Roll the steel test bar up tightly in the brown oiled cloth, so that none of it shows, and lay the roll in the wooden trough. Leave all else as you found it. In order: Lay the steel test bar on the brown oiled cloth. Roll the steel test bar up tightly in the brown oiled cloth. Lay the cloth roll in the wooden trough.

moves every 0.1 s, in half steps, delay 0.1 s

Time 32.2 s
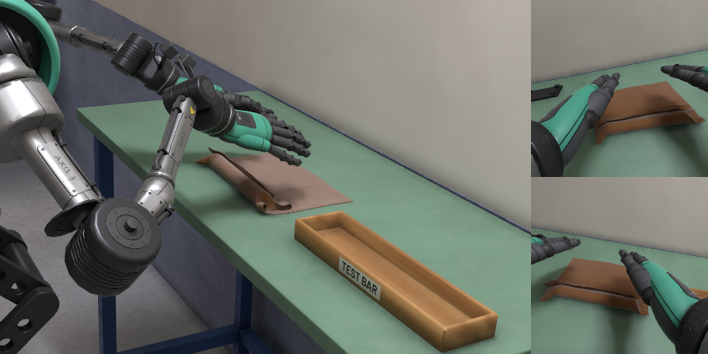C522 R496625590498585553595485529029t556604574i527643597m504653602r482645598l460620589e459616478 L485626613542585467422514439030t555396575i527357596m504347602r482355598l460377586e385589675

R462504517534510506500e454528485 L492504462477492473500
R462502517534510506500 L495506461477492473500
R464506517534508506500 L497506462476494475500
R468510514533508505500 L495510465478494475500
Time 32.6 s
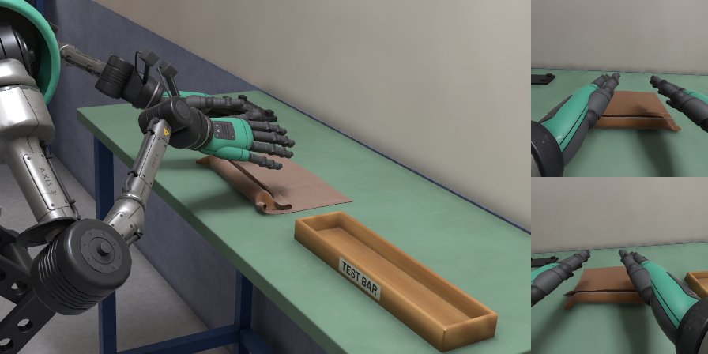C522 R489625594499569572597482518029t556604574i527643597m504653602r482645598l460620589e450622475 L484626605558569457429518432030t555396575i527357596m504347602r482355598l460377586e382597673

R470520515531508504500 L496520468480494476500
R470528515529510504500 L494532467481494479500
R476526511521506502500 L497526477487496486500
L498512488
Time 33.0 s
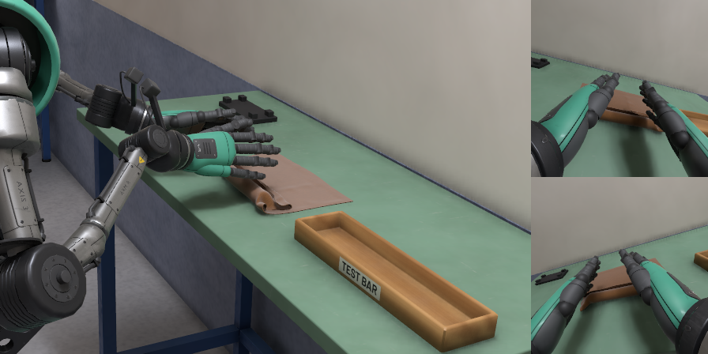C522 R483629598502553585598482509029t556604574i527643597m504653602r482645598l460620589e436630476 L484630598569553451435518427030t555396575i527357596m504347602r482355598l460377586e379607669

hold
hold
hold
R500500500
hold
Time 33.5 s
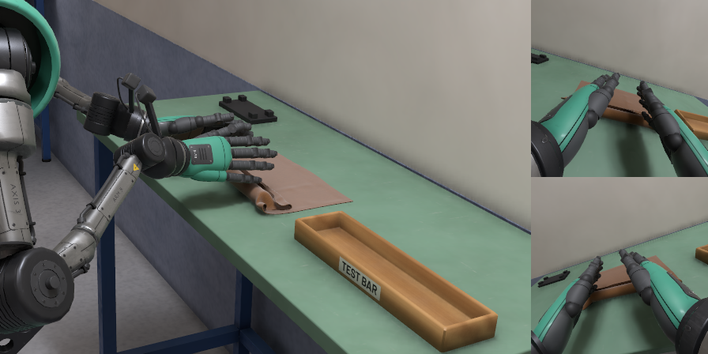C522 R482630598502551586598482508029t556604574i527643597m504653602r482645598l460620589e432631476 L484631597570551451435518426030t555396575i527357596m504347602r482355598l460377586e379609667

R499508502 L500506500
R499516502 L501514498
R497520503 L501518498
R497516503 L502516496
R496514505l498502497 L500512496
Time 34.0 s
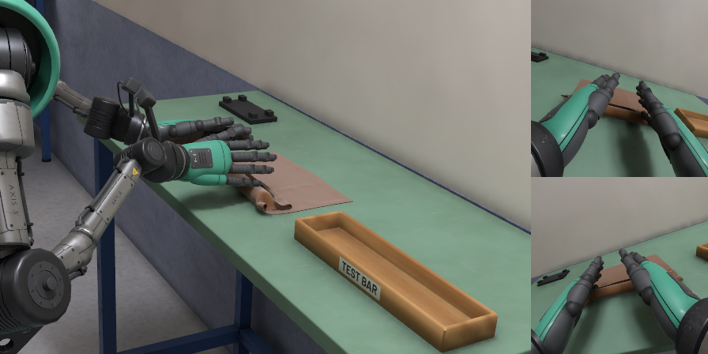C522 R482632599502551586598481508029t556604574i527643597m504653602r482645598l462621588e430632476 L484633597570551451435518426030t555396575i527357596m504347602r482355598l460377586e379610667

Rl497501497 L502508496l499500500
R508508508 L510506502
R519508511l496501498 L520506509
R535510519l494501497 L536506518l497502502
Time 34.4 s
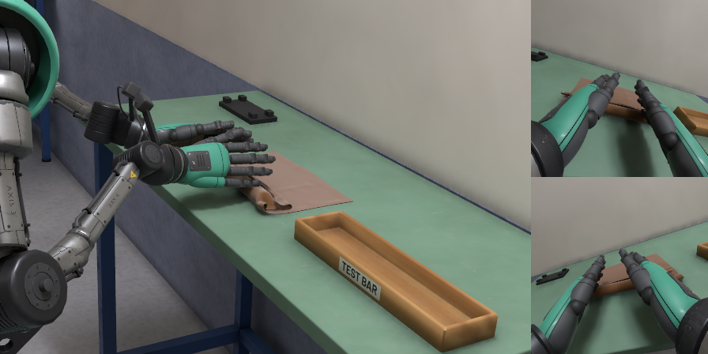C522 R482633599503552586598480508029t556604574i527643597m504653602r482645598l463623586e430633477 L485634597571551451435519426030t555396575i527357596m504347602r482355598l462376584e379611666

R547512527l495500497 L549508523l497503502
R554512532l494499497 L558510527
R556514531l494496501 L559512530l497502501
R558512532l494499498 L559510530l497501501
